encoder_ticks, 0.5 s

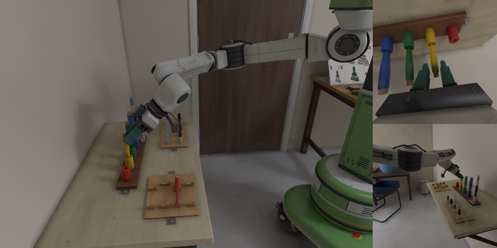R joints 56 81 -88 75 -135 55 -129, 1029 -215 134, 69 -25 -67, 35 94 1, 29. Torso joints 389. Camera 1158 489 526, -39 -80 -46, -89 46 -4
2680,2966,1048,2900,517,2671,586,29,389

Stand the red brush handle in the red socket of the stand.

2703,2976,1055,2962,518,2710,632,29,389
